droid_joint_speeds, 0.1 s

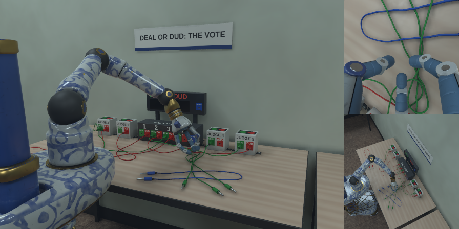R joints -28 63 -59 103 31 36 -115, 489 -244 86, -9 -52 -85, 16 83 -53, 26, tips 0 -21 147, 18 11 146, -18 10 147. Torso joints 506. Base. Camera -575 -671 489, 88 43 -21, 44 -90 -2

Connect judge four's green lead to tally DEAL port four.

[0.05, 0.51, -0.29, -0.38, -0.01, 1.06, 1.30, 0.81, 0.000, 0.000, 0.000, 0.000, 0.000, 0.000, 0.000, 0.000, 0.000, 0.000, 0.000, 0.000, 0.00]
